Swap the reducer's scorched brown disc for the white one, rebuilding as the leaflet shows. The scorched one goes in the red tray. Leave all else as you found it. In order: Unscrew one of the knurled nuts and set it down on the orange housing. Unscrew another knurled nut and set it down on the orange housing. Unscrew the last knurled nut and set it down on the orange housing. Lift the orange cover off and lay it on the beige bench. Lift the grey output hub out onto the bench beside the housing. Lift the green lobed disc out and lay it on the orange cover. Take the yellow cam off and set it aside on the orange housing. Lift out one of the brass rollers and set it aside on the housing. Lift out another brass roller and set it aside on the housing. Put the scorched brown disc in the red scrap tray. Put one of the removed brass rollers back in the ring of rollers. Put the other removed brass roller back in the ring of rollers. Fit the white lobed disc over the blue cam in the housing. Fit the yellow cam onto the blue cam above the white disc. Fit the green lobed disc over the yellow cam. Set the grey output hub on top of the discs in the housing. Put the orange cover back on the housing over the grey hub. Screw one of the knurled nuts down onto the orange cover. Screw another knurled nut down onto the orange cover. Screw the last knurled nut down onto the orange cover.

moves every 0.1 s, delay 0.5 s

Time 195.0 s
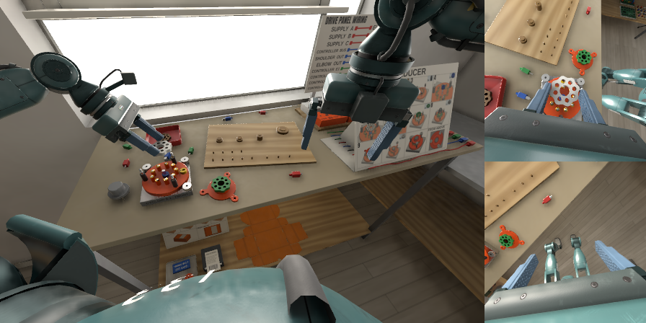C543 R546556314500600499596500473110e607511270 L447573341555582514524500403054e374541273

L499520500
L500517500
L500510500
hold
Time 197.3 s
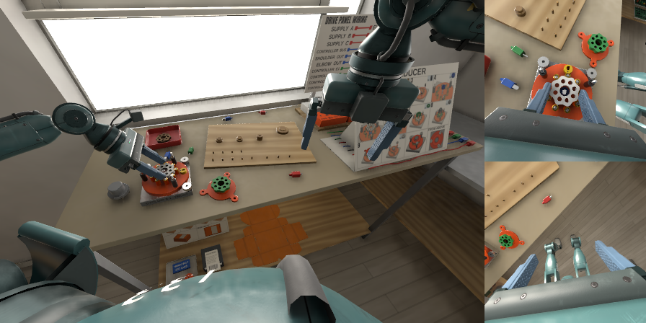C543 R546556314500600499596500473110e607511270 L445592340554583515527500404054e372544269

hold
hold
hold
hold
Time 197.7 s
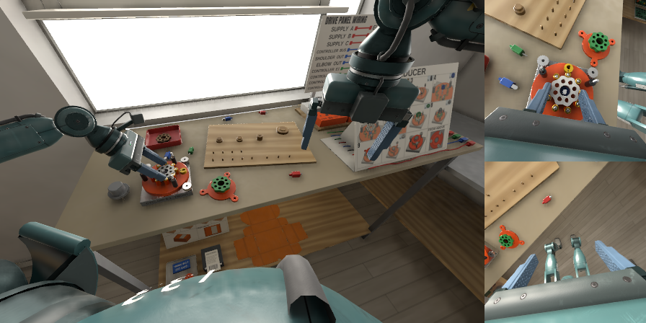C543 R546556314500600499596500473110e607511270 L445593340554583516527500404054e372544269

hold
L500500500500500500510
L500500500500500500506
hold
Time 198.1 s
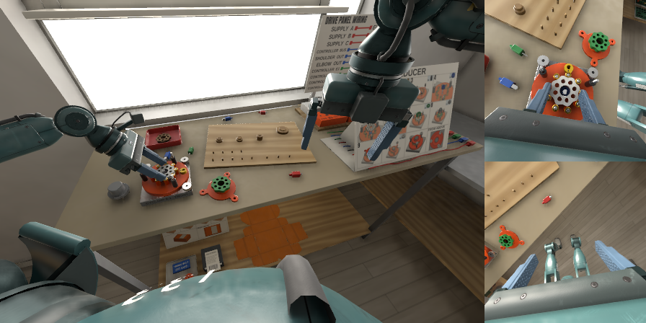C543 R546556314500600499596500473110e607511270 L445593340554583516527500404054e372544269

hold
hold
hold
L500493500
